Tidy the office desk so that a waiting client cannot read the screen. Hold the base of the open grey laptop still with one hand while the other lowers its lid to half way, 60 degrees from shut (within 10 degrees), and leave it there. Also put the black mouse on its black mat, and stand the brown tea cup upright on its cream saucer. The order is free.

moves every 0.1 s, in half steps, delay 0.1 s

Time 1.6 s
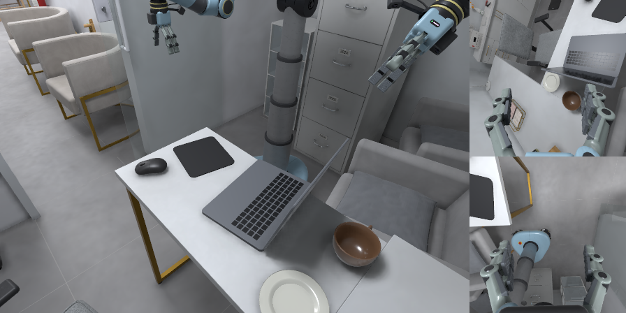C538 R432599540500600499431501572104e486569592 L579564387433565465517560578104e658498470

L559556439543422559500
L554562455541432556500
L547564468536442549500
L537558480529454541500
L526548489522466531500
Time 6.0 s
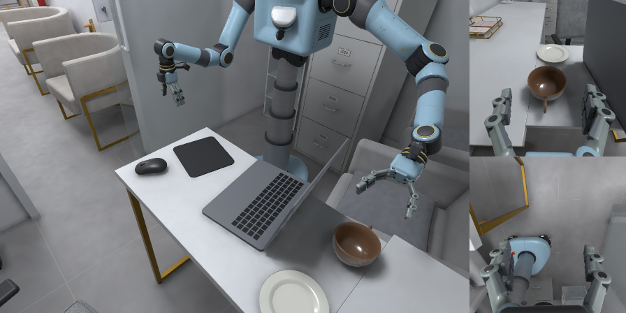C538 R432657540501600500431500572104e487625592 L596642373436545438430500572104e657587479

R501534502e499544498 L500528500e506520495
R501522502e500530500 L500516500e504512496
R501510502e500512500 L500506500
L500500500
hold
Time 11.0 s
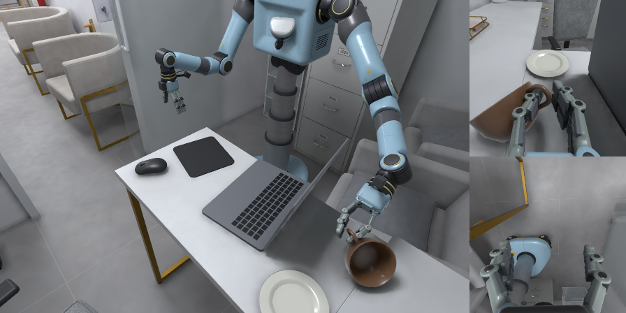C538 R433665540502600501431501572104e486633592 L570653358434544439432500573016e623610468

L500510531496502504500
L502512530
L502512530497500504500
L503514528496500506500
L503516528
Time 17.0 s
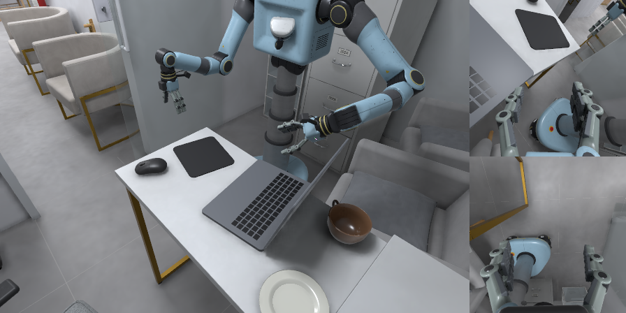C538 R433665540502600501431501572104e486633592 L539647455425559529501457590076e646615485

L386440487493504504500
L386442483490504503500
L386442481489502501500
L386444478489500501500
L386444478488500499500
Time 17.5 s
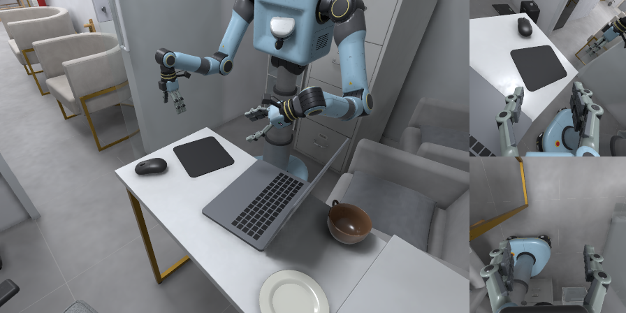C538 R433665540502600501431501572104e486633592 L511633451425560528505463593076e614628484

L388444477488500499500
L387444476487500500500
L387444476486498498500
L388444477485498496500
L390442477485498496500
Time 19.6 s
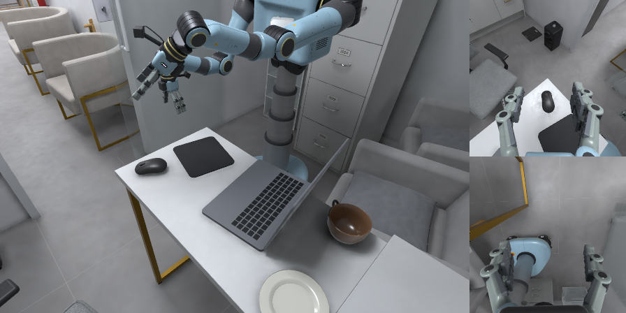C538 R433665540502600501431501572104e486633592 L434594438429571502500497600076e536575484

hold
L501498502
hold
R501502502 L501502502
R501510502e500510500 L500508500e500508500
R500520500e500522500 L500520500e497520499
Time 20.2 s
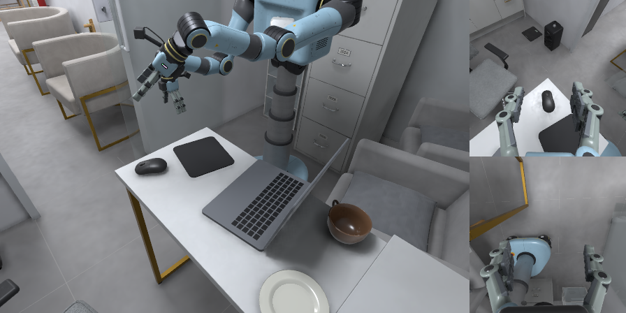C538 R433666540502600501431501572104e486633592 L434595438429571502500497600076e536575484

R500530500e499534498 L500532500e497534499
R500540500e500542500 L500540500e497546499
R503550501e503546501 L501548502500500500500e497554499
R503556501e503546501 L501550502e497554499
R503552501502500499500e500544500 L500544500e497550499
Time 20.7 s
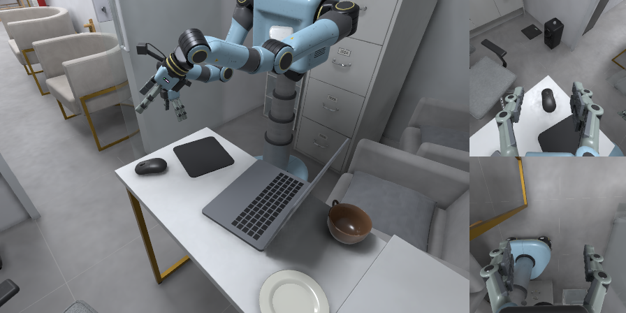C538 R433678540502600501431501572104e487645592 L434607438429571502500497600076e535589484

R504550503e500544500 L500540500e496548497
R504550503501500497500e500544500 L501540502e496550497
R504552503501500497500e498544501 L501542502e497550499
R502550504502500499500e500544500 L501540502e496548497
R503548505502500499500e500544500 L502538499e496546497
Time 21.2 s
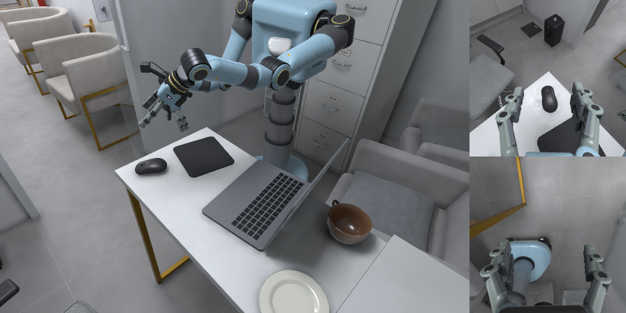C538 R433691541504600502431501573104e487654593 L434618438429571502500497600076e535599484

R504546504501500497500e500544500 L502536499500500500500e496546497
R504548504501500497500e500544500 L500536500e496548497
R504552503504500498500e502546499 L501538502e496550497
R504552504504500498500e502546499 L501540502e496550497
R504554504503500496500e500546500 L500542500e496552497
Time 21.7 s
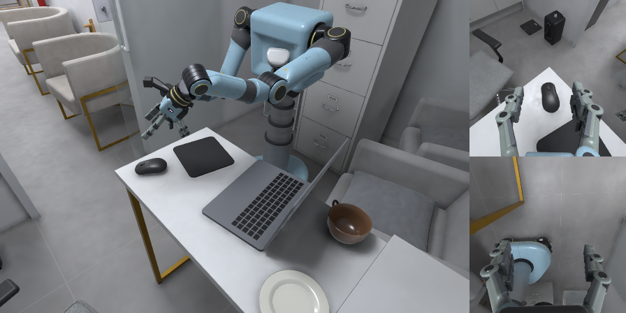C538 R434705542506600505431501573104e487666593 L434628438430571502500497600076e534613483

R504556504e501548502 L500540500e496552497
R504556504501500497500e503548501 L501540502e496552497
R506554504504500498500e503546501 L501538502e496550497
R505552506504500498500e502546499 L501536502e496550496
R507556505503500496500e501548502 L500540500e496552496
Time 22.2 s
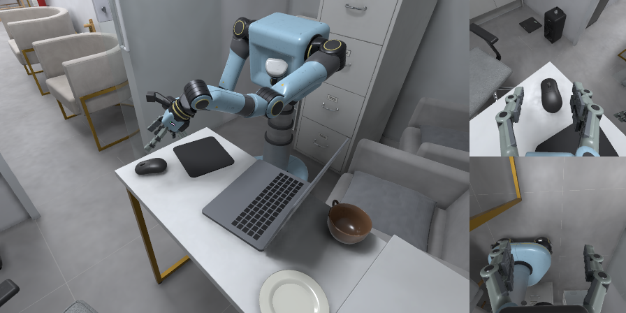C538 R436720543508599507431501573104e487678593 L434639438430571502500497600076e533627482

R507556505503500496500e501548502 L500540500e496552496
R505556506503500496500e501548502 L503538501e494552496
R505550506e501548502 L503530501e494550496
R505542506502500499500e500548500 L501526502e493546495
R504528503502500499500e499534498 L501514502e494532496
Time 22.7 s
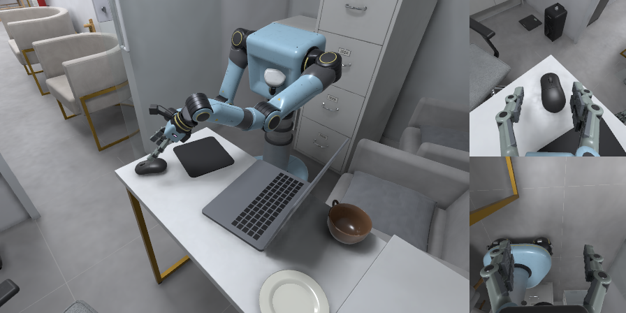C538 R437734544511599509431501573104e487691593 L434649438430571502500497600076e531641482

R503512501
hold
hold
L500504500
hold
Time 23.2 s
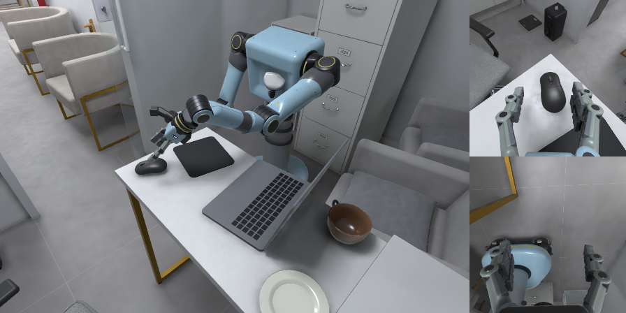C538 R437737545511599510431501573104e488695593 L434650438429571502500497600076e531645481

L501500502500500500510
L497510504498492501500
L493524508498484501500
L488536512500480500500
L487542513500476500500
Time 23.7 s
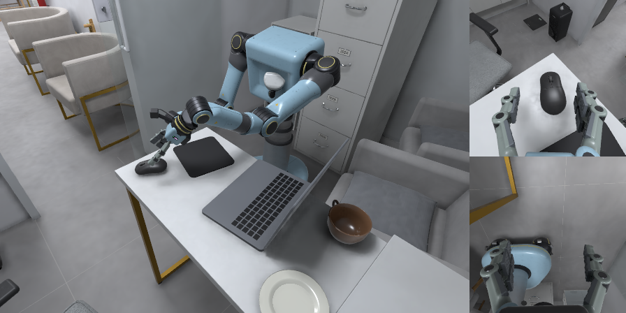C538 R437737545511599510431501573104e488695593 L433653439429571496492498600086e530648484

L485548510500480500500
L482550504500488500500
L484546499500494500500
L486538498
L493524499
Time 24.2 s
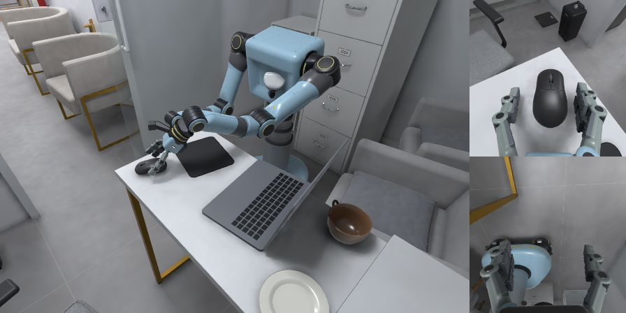C538 R437737545511599510431501573104e488695593 L429666440431571488480497598086e529654490

hold
hold
hold
L500500500500500500468
hold
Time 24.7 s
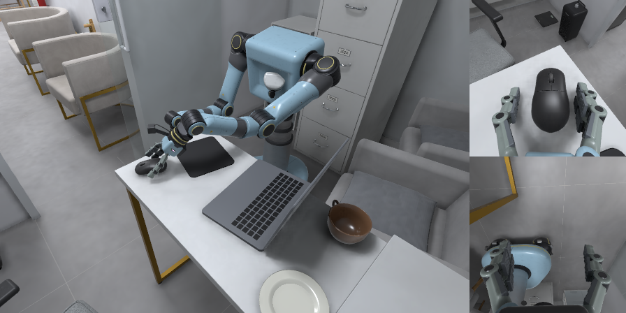C538 R437737545511599510431501573104e488695593 L428668440430571488480497598086e529655491

hold
hold
hold
hold
L501496502
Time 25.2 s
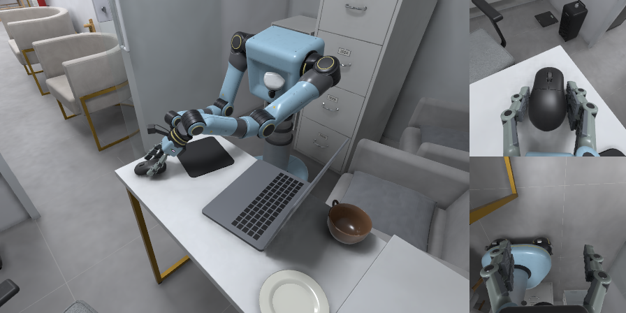C538 R437737545511599510431501573104e488695593 L428668440430571488480497598060e529655491

L506474504
L512448505498504501500
L534440519498510501500
L563456531500518500500
L584478543502524499500
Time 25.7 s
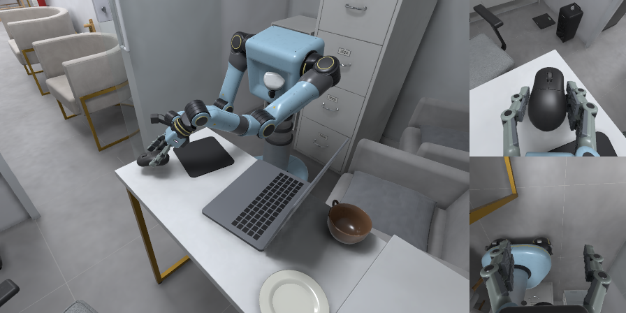C538 R437737545512599510431501573104e488695593 L433659443430570490485498599060e529655490

L593492548502528499500
L595500551502530499500
L596502549501530497500
L596502550501530497500
L595502551502528499500
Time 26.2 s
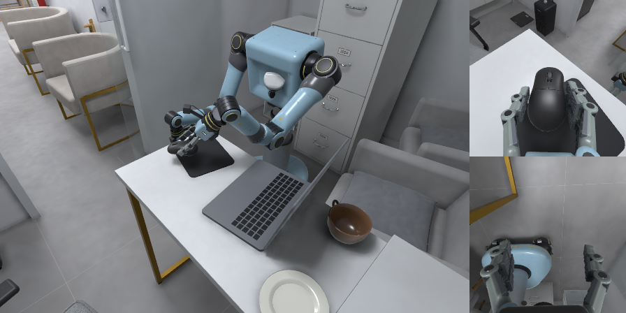C538 R437737545512599510431501573104e488695593 L458657455429570507509498600060e540670491

L580518543502524499500
L560536531501520497500
L536546518501512497500
L515544508502506499500
L504530503
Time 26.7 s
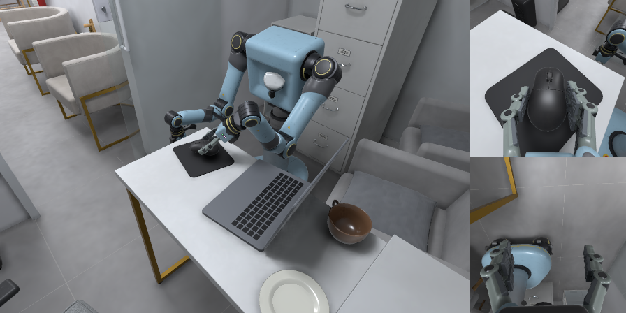C538 R437737545512599510431501573104e488695593 L474664463432570519525498597060e553680490

hold
hold
hold
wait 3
L499498503
hold
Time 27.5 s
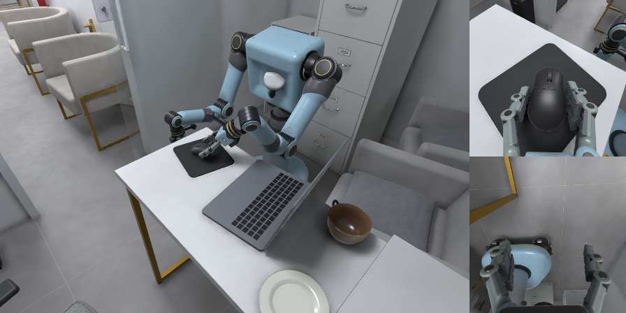C538 R437737545511599510431501573104e488695593 L474667464432570520525497597060e555682491

hold
L502498499
L502498499500500500524
hold
hold
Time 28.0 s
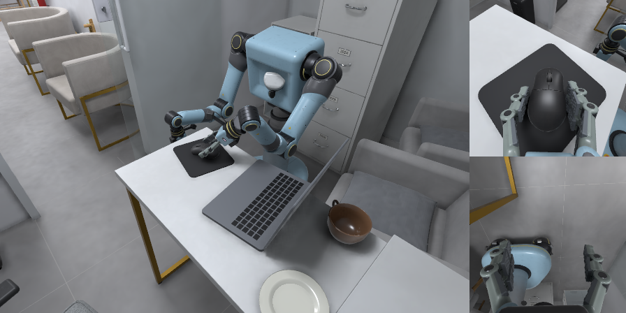C538 R437737545511599510431501573104e488695593 L474667464432570520525497597065e555682491

hold
hold
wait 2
L500498500
L504488500
L518468496
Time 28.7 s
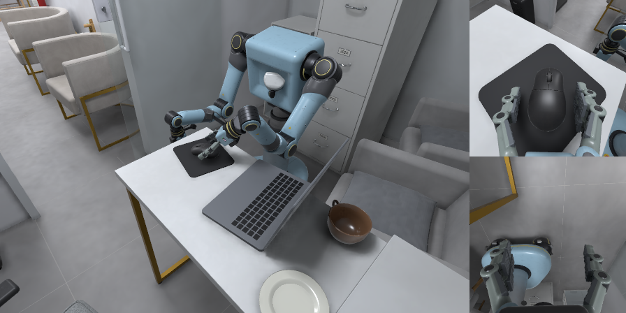C538 R437737545511599510431501573104e488695593 L474666464432571520525497597084e555682491

L530450489498502501500
L541440480492504502500
L548434463482508504500
L558434438469516509500
L565434421458522510500
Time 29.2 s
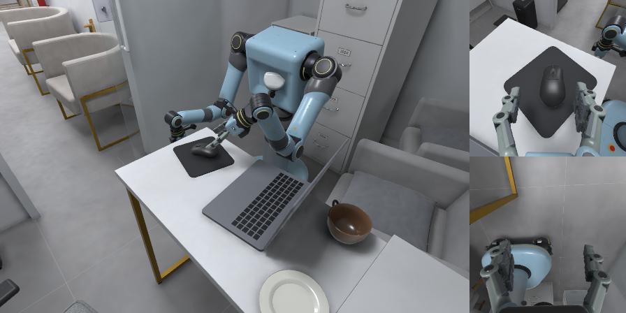C538 R437737545512599510431501573104e488695593 L484652457431570516529508595084e559677480

L567434415453522505500
L568432417452522502500
L570430421451524500500
L571430422450524498500
L572428424451522495500
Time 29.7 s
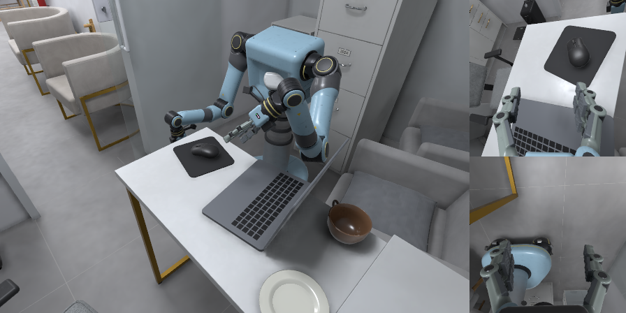C538 R437737545512599510431501573104e488695593 L503634435430571500548547574084e576662459

L573428426451522495500
L575428427450522494500
L578430428451522491500
L579430430450522489500
L579430430450524489500
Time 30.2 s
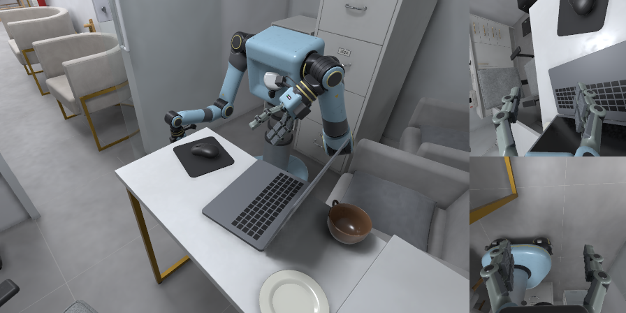C538 R437737545512599510431501573104e488695593 L523615415432571482563569535084e591645448

L581432429449526487500
L581440429450526485500
L580450431451528482500
L577464435451528478500
L572484438454530474500
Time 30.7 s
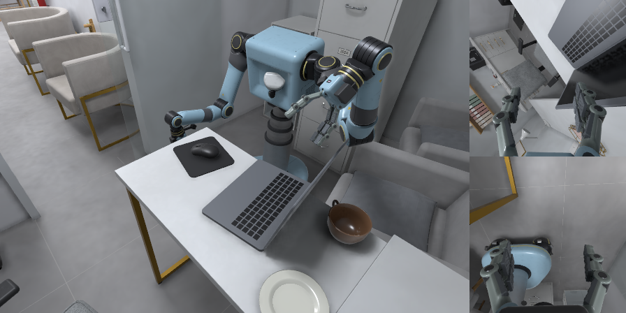C538 R437737545511599510431501573104e488695593 L544599396435569468575564484084e602631445

L562508440461532470500
L552536447468534467500
L539550458475530468500
L524548472484524472500
L513536485490514480500
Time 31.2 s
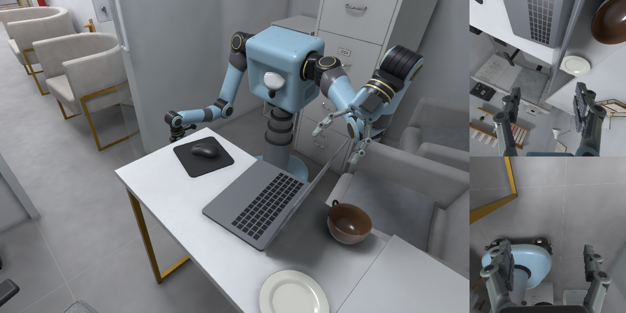C538 R438737545511599510431501573104e488695593 L559605382443574465577533445084e608627445

L502520495496506491500
hold
hold
hold
hold
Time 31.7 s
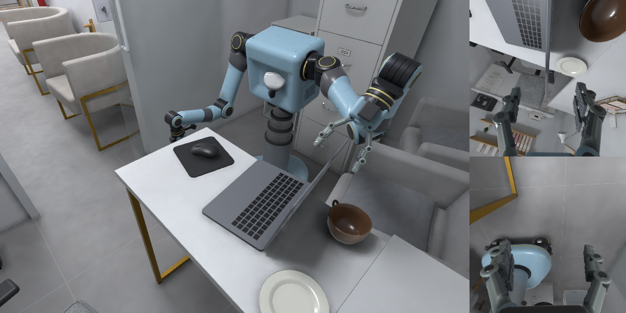C538 R437737545511599510431501573104e488695593 L560609381446577465576526441084e608629445

L502518513501500497460
L502536521501500497460
L502546521499500498460
L498544519500500500467
L494540514
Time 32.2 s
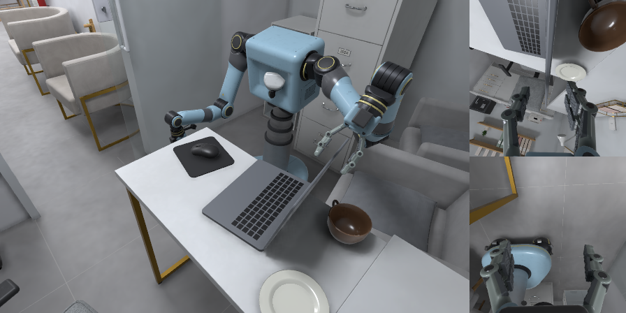C538 R438737545512599510431501573104e488695593 L560616384447577465577525441053e614633447

L494532510
L496518504
L499504503
hold
hold
R490496480492508497460 L501500502500500500460
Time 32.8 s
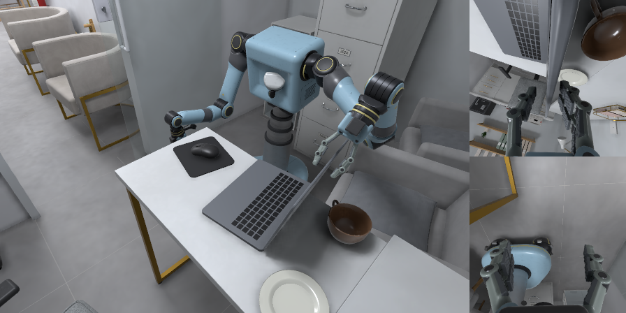C538 R437737545511599510431501573104e488695593 L559622386447577465577526441040e621636449

R479490461487518495460
R472480449481526494460 L500498500
R472470443479530490460
R471460441480532487460
R473450442481532485460 L500500500500502500500
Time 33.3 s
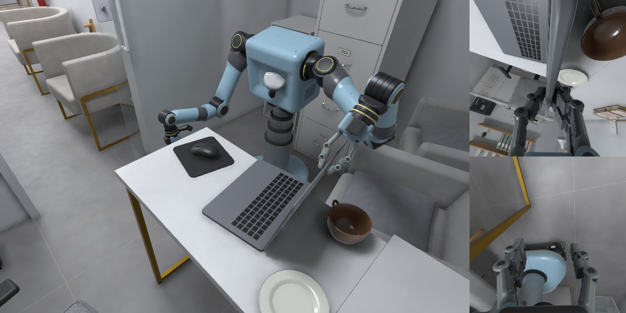C538 R433733534517598496445513582066e480692591 L559622386447577465577526441007e621636449

R477442444482532482463 L493500499502508504500
R480436445486532480500 L483498497504516509500
R482432446488532479500 L473498495505522511500
R483426448488530477500 L469500495506524513500
R486422449488530477500 L467502496509524513500
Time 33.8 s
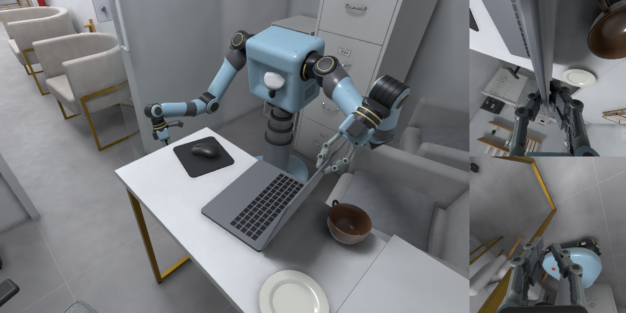C538 R427718519529593476474532591014e468683585 L556621385440575473569531435006e618636448

R490420449490530476500 L463502494509526513500
R493420450492530475500 L454502494507526510500
R495418449491528473500 L443502493505528506500
R497418450491528473500 L431502492504530504500
R499418449493528472500 L426502490504530504500
